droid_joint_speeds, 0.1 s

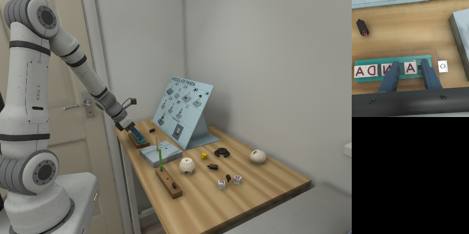R joints -65 14 132 -67 26 -72, 329 373 44, 52 16 -84, 31 -95 0, 36. Torso joints 427. Camera 408 -517 430, 11 94 -33, 99 -13 -5

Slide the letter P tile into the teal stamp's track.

[0.01, -0.10, -0.03, 0.23, 0.04, -0.27, 0.67, 0.000]
